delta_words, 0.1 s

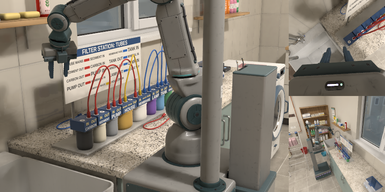R -310 281 1361, -19 89 41, 91 -1 43, 40. Base. Camera 1523, -1 26 96, 100 2 0

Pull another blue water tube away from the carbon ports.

R left 19 down 30 away 29 tipaway 4 cw 3 B500500500
